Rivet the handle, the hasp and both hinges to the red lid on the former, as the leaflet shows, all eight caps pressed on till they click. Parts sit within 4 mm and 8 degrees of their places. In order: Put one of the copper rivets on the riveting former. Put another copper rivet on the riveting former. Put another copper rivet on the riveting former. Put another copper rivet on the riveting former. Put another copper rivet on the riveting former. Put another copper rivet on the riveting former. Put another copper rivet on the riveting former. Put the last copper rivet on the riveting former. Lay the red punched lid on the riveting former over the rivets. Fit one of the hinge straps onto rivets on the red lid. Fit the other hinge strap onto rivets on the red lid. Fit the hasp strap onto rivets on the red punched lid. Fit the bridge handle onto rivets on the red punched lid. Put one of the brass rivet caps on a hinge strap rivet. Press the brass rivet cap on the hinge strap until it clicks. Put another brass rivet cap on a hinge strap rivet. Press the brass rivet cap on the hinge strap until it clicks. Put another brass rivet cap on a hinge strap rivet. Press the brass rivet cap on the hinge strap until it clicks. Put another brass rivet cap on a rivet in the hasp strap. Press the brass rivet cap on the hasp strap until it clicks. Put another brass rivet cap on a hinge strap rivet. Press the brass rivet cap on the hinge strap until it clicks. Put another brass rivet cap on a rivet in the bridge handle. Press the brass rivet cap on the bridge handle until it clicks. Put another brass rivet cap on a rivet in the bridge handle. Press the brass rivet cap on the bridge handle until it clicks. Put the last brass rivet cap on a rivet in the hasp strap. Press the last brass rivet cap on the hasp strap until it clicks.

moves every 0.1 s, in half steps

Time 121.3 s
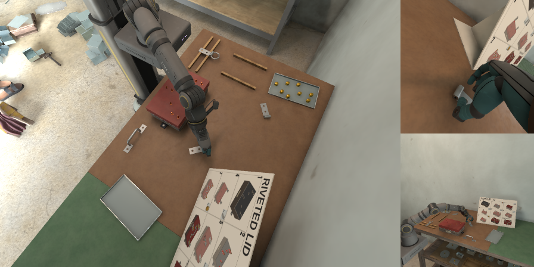C569 R499669301500600501525501403017t513518590i514558591m505537561e450601390

Rt500501500i500499500m501500500
Rt501499501i500504501m500500501
Ri500502500
hold
R500500500
R504504501
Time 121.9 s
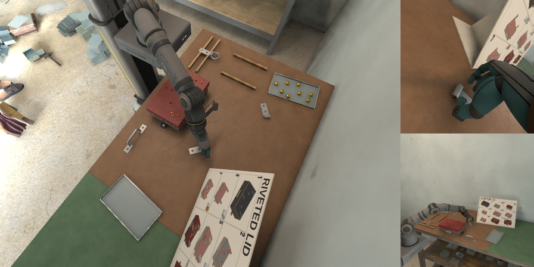C569 R499670301499600500525500403019t514517591i514561592m505537562e450602390

R506510502498502499500
R506520502
R504528501t500503500i500497500
R502526501t500505500i500495500
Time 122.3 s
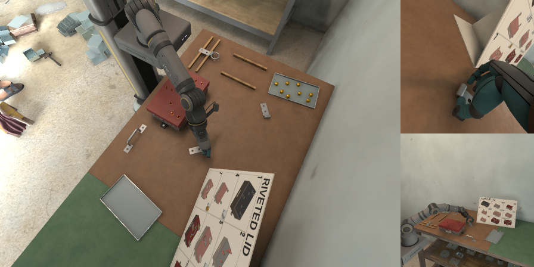C569 R499673301500600500524500403017t514518591i514560592m505537562e451602390

hold
Ri500495500
Rt500500499
Rt500503498i501495498m500500499
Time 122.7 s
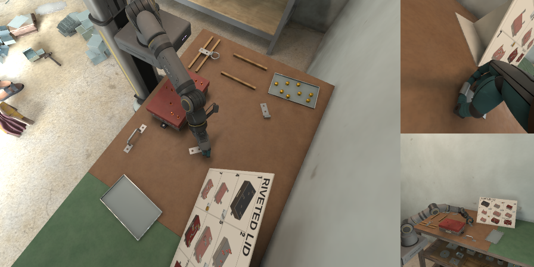C569 R499674301500600499524500403013t514521591i514556592m505537562e451603389

Rt501509496i502491495m500500497
Rt501513495i502488493
R500500500i502488494m500500497
Rt502515494i503486493m500500497
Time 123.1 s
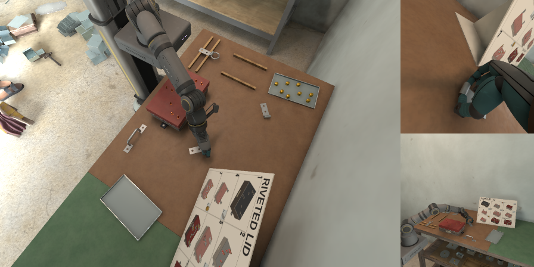C569 R499674301500600500524500403011t514522590i514555591m505537559e451603389

hold
Rm500500497
hold
R500488500
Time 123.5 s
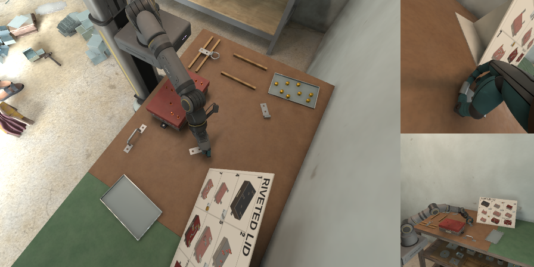C569 R499674301500600499524500403011t514522590i516555591m505537556e451603389

R499462504m500500498
R491430512499510502500
R476398527500528504500
R462380543501546509500m500501499
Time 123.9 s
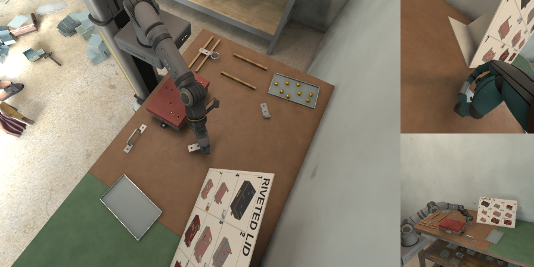C569 R498667302499600499520500402011t515523590i516555592m505537554e451599392

R452370556500558511500
R443378563501568513500
R437396568500572515500
R436426569502576516500
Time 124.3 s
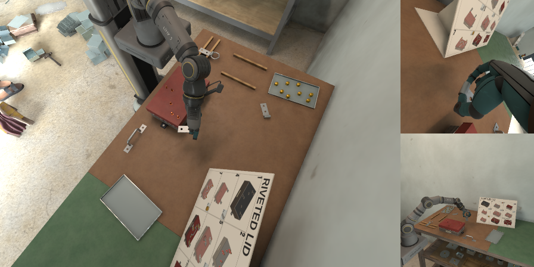C569 R489648312493600501485500401011t515523590i516555592m505538553e453587402

R434456571504578517500
R441486563505570515500
R453514548504554512500e508496507
R470528531503534508500
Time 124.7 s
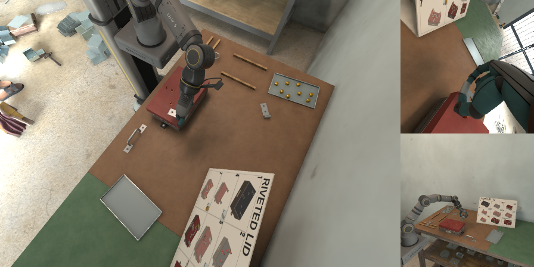C569 R481645321488599506453500412011t515523590i516555592m505538553e455584407

R484528518
R493520508
R497510503502504501500
hold
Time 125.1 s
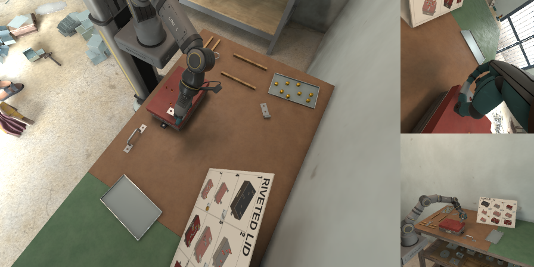C569 R479648322487599508448500414011t515523590i516555592m505538553e455584407

hold
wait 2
R502512501503500508500
R501524503506502513500
R501530503506502513500
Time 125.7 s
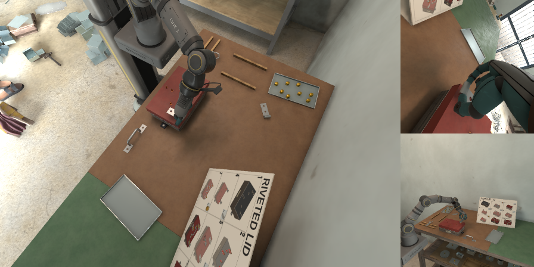C569 R479650322485598509448500415011t515523590i516555592m505538553e456585406

R502530501t502514494i501485492m500500499
R500524500
R500520500
R500514500
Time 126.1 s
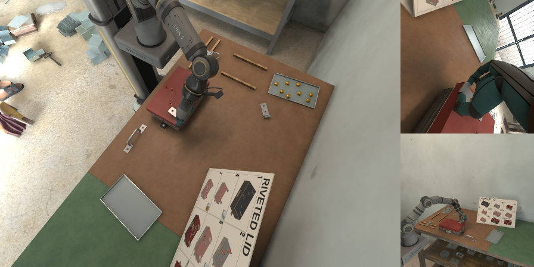C569 R479654323481598511447499415012t516522591i514555591m505538552e457587404

hold
hold
hold
hold
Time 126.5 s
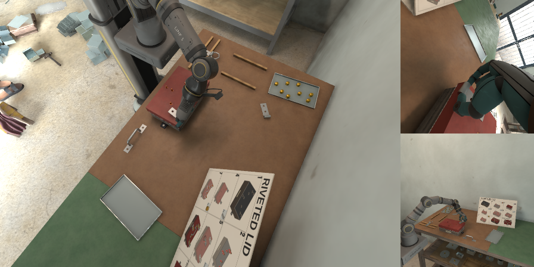C569 R479655323481598511447499415011t516522591i514555591m505538552e457587404

hold
hold
hold
hold
R502490501
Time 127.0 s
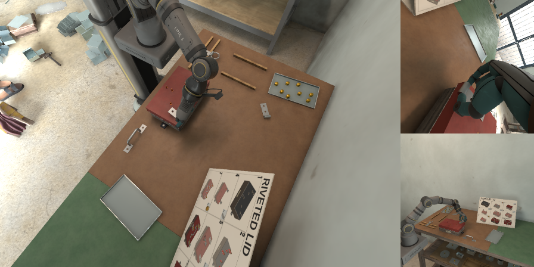C569 R479655323481598511447499415011t516522591i514555591m505538552e457587404

R502482501
R502474501
R500470500
R500468500
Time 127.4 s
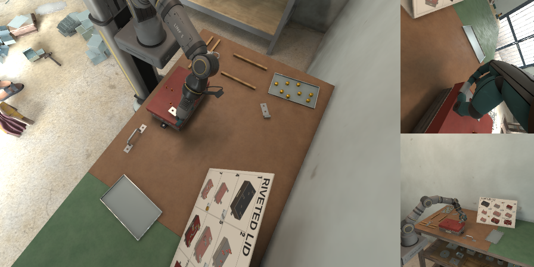C569 R479652323481598511447499415011t516522591i514555591m505538552e457587405

R498470499
R500478500
R500486500
hold
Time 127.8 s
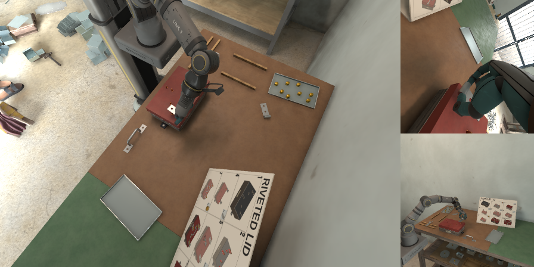C569 R479648323481598511447499415011t516522591i514555591m505538552e457586405

hold
hold
hold
R500514500503486493500
R498526499503474486500
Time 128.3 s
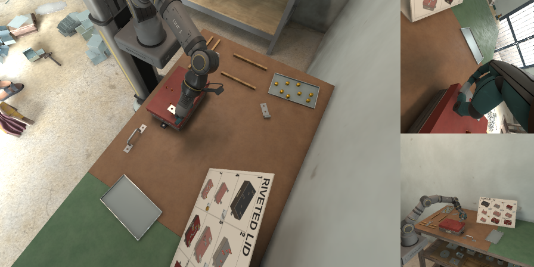C569 R479648323481598511448499415011t516522591i514555591m505538552e457586405

R498532499503472486500t499514494
R497528501
R500524500
R500520500
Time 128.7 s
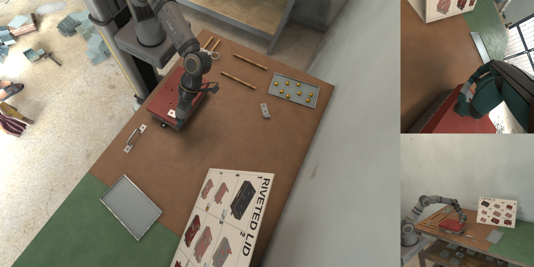C569 R479653323486598510458503409011t515522591i514555591m505538552e454584407

R500514500
hold
hold
hold
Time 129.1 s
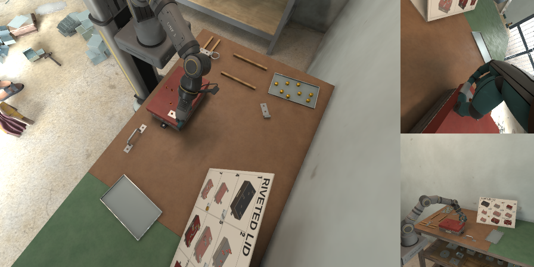C569 R479655323486598510459503409011t515522591i515555591m505538552e454584406

hold
R500502500t500507498i501492497
Rt501500500i500499500
R500504500t500499500i500501500
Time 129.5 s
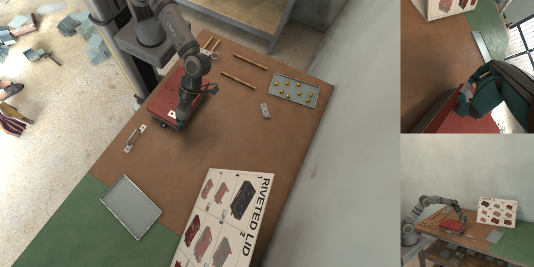C569 R479655323486598510459504409012t515522591i514555592m505538552e454584406

Rt500498500i500502500
Rt499497500i500502500
Rt499497500i500503499
Rt499496500i499505500m500499504
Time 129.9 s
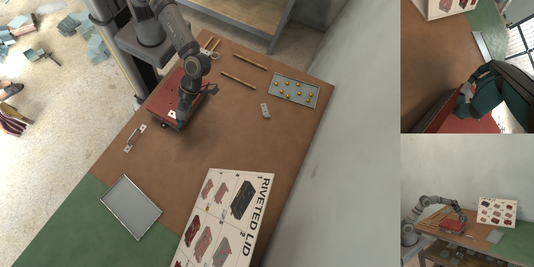C569 R479655323486598510459504409017t515519591i514559591m505538552e454584406

Ri499504500m500499505
R501500498m500500505
Rm500500505
Rm500500505
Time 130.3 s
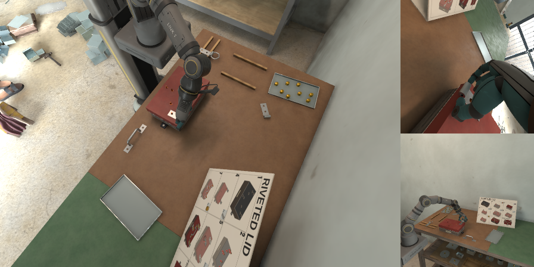C569 R479656323486598510459504409021t514516591i514562592m505537559e454584406

R500496500
R506476502500498500500m500500502
R514454501500492500500
R541444505500474504500
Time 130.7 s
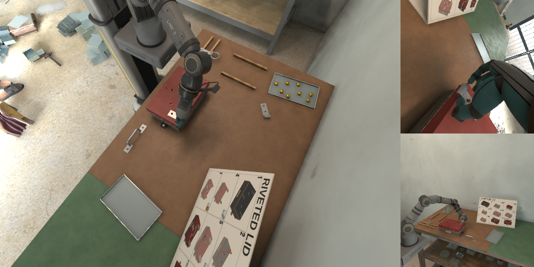C569 R480653323486598510459503409021t514516591i514562592m505537562e454584407

R568446507499452508500
R591454510497436512500
R604458513497426514500
R611462514497422514500
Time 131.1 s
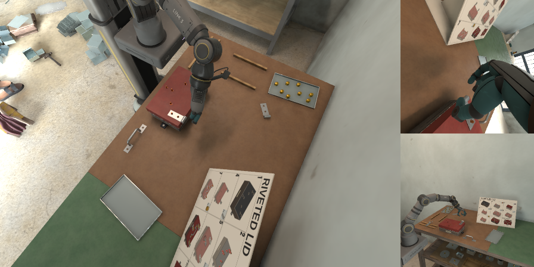C569 R492645324478597503490501401021t514516591i514562592m505537562e455582409

R613466514497420514500
R613472514497420514500
R613480514497420514500
R611490514497422514500e510516485
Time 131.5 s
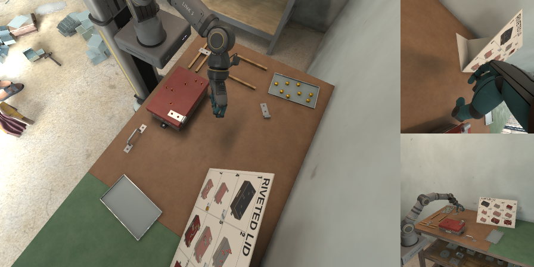C569 R509641326472595491531500405021t514516591i514562592m505537562e457583410

R611498514497422512500
R610510515496422511500
R608520515493422508500
R607532516489420506500
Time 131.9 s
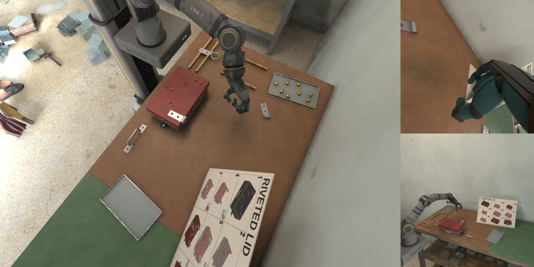C569 R523642328471594480562502421021t514516591i514562592m505537562e459586407

R608542515488420504500
R608554515486420503500
R606566514486420503500
R606572514486420503500
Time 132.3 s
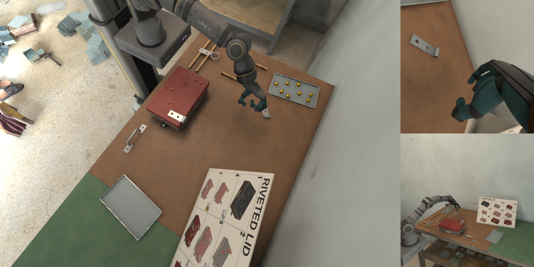C569 R540649330481591463588500453021t514516591i514562592m505537562e462591402

R606578514488420502500t499501500
R606580514488422502500
R601580512488424502500
R582578509488438502500
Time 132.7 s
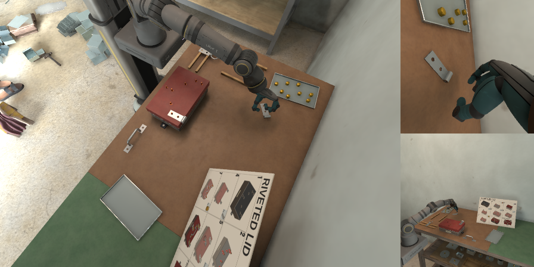C569 R558661333498588452600500496020t513517591i514562592m505537562e466605395

R561570504491452501500
R534552501
hold
hold
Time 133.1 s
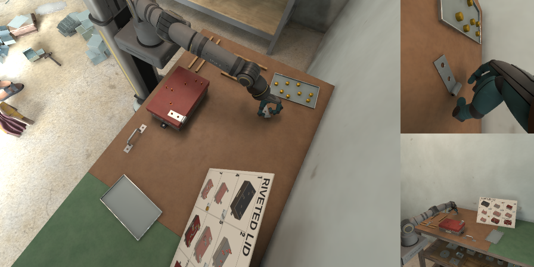C569 R564669333505587450599501512020t513517591i514562592m505537562e470617393

hold
hold
hold
R500510500
R500518500
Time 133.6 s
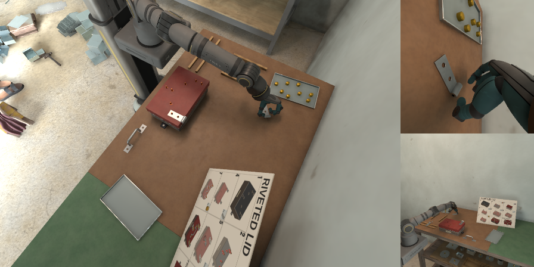C569 R564670333506586450599500512020t513517591i514562592m505537562e470617393

R499524502
R498524499t501503500i501497500
R498518499t501505500i501495500
R498512499i501495500
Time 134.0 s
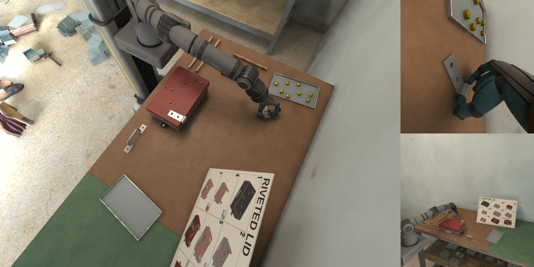C569 R564673333506586450599500512015t514520591i514558592m505537562e471619392

Ri500495500
Rt500502499i500495500
Rt500500499i500497499
R500500500t500506497i501493496m500500498
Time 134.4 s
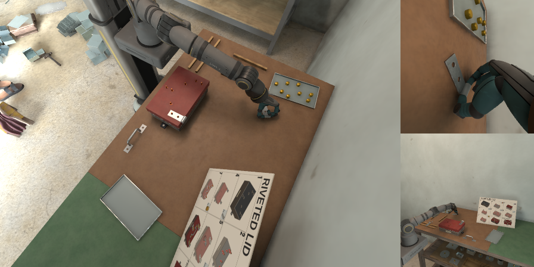C569 R564674333506586450599500512013t514521591i514555592m505537562e471619392

Rt501511495i502488493m500500497
Rt501513495
Rt502515494i503486493m500500497
hold
R500496500503498499500m500500497
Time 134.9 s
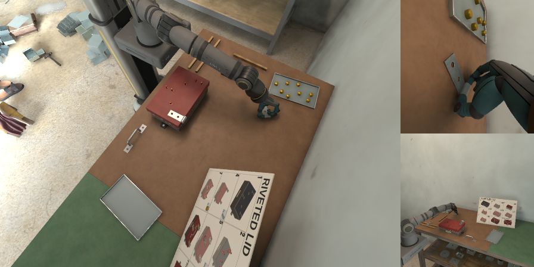C569 R564674333506586450599500512011t514522590i516555591m505537558e471619392

R497476501503496499500t501514494
R493448502503492499500
R477418508504484501500i501485493m500500498
R457400515506476502500
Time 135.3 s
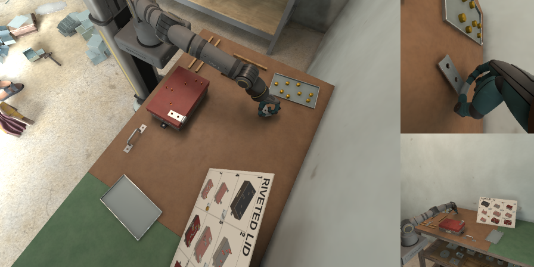C569 R564668333508587451599500516011t514522591i516555592m505537556e469617392

R424406528509464506500e411446474
R396418541512452507500i502485492m500501498
R372434553514444508500
R359446558514440508500
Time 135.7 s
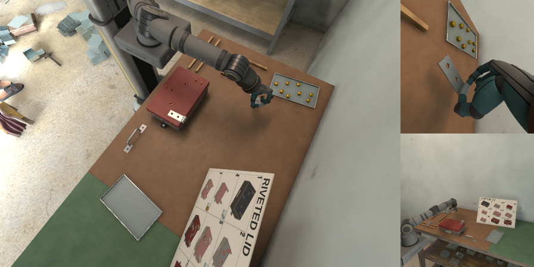C569 R551656338514590458594502535011t514522591i515555592m505538553e455609387

R354454561514440508500
R353460562513442510500
R353462562513442510500
R353462562513442510500e396496507
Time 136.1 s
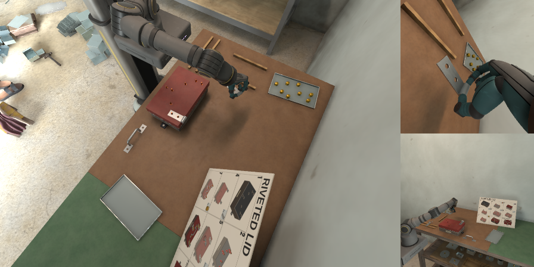C569 R530650347521592468579503561011t514522591i516555592m505538553e435605386

R354464561515442510500
R360468556513444510500
R385488545512454507500
R416510534510466506500
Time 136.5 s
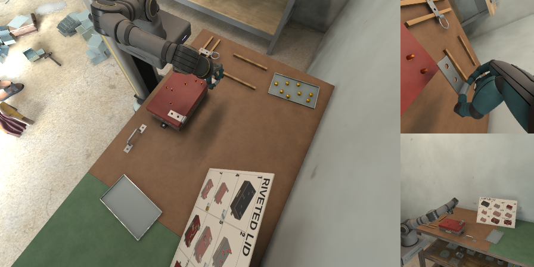C569 R509645356524595480559502581011t514522591i516555592m505538553e422604388

R451522520
R477522510
hold
hold
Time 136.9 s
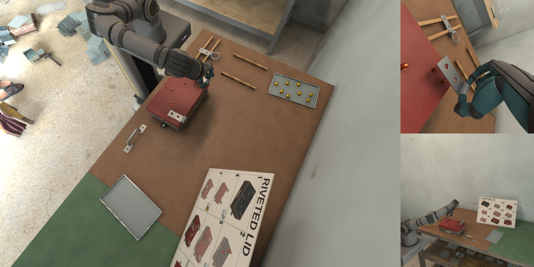C569 R503648358524596485552500585012t514522591i516555592m505538553e418606388

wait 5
R502500501
hold
hold
R502510501500502496500
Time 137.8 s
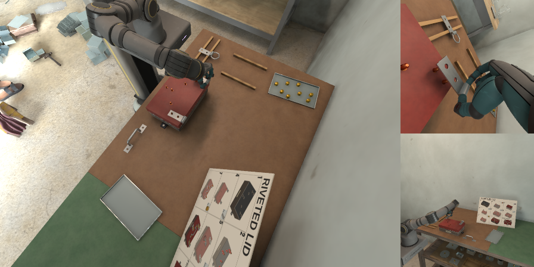C569 R503649358524596486552500586012t514522591i516555592m505538553e418606388

R500520500499506491500t503514494
R500526500
R500526500
R500522500
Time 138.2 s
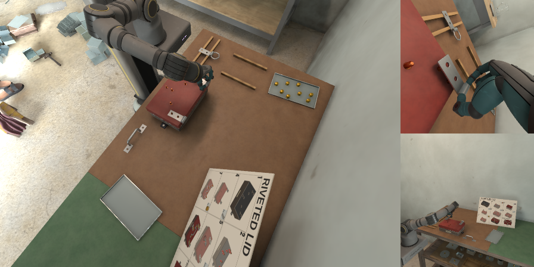C569 R503652358527595485554498584012t516522591i516555592m505538553e416608388

R500520500
hold
R500508500
hold
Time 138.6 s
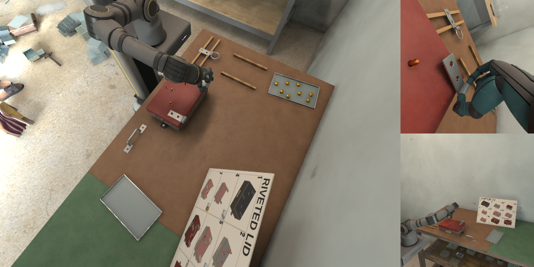C569 R503654358528595485554498584012t516522591i516555592m505538553e415608388

hold
hold
R502490501
R502482501
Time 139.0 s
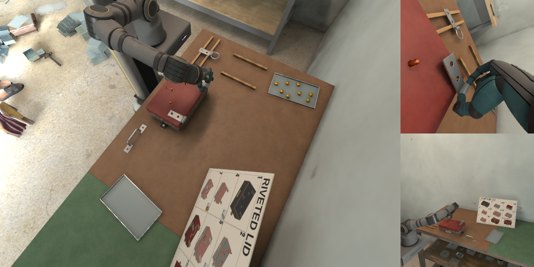C569 R503654358527595485554498584011t516522591i516554592m505538553e415608387

R502474501
R500470500
R501470498
R501470498
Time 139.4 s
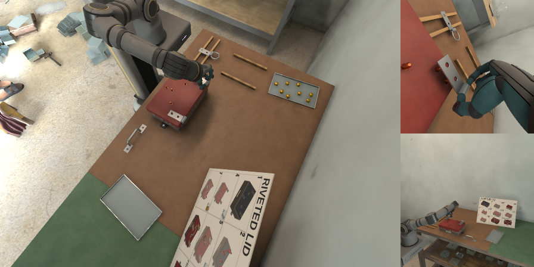C569 R503650358527595485554498584011t516522591i516554592m505538553e416607388

R500478500
R502486501
Rt500514494
hold
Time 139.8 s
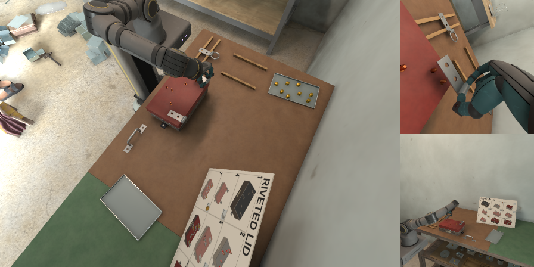C569 R503648358527595485554498584011t516522591i516554592m505538553e416606388

hold
R502514501499488502500
R502526501498480506500
R502534501498480506500
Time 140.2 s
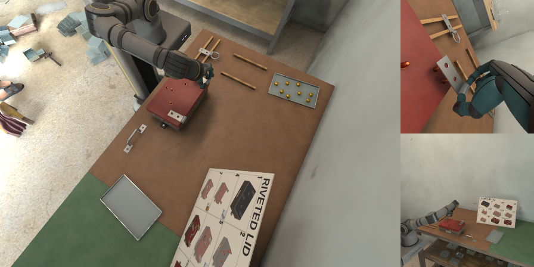C569 R503650358527595486549499587011t516522591i516554592m505538553e417607388

R502530501
R502524501
R500520500
hold
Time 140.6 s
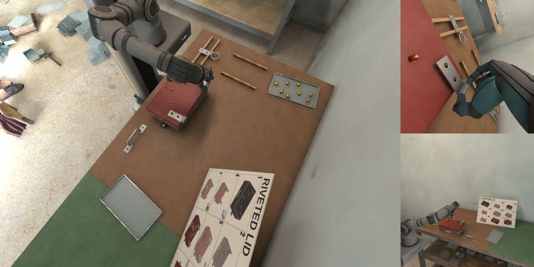C569 R503653359527595486546500589012t516522591i516555592m505538553e419608386

R500508500
hold
hold
hold
Rt499511496i501489494
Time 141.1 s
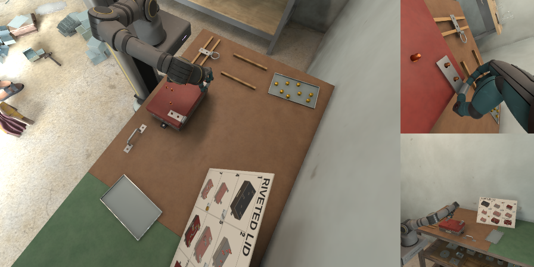C569 R503654359527595486546500589012t516522591i516554592m505538553e419609386

R502502501t500504498i500496498
Rt500499500i500501500
R500504500i501501500
Rt500497500i501502500
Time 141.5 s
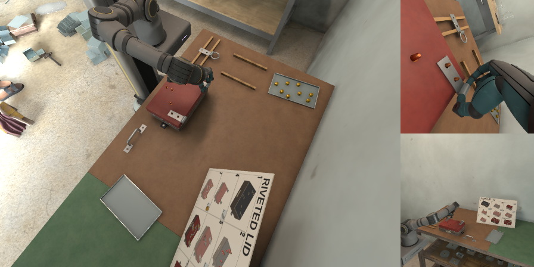C569 R503655359527595486546500589013t516521591i515556592m505538553e419609386

Rt500497500i500502500
Rt499494501i499506500m500500501
Rt499497499i499505499m500499505
Rt499499499i499504499m500500505
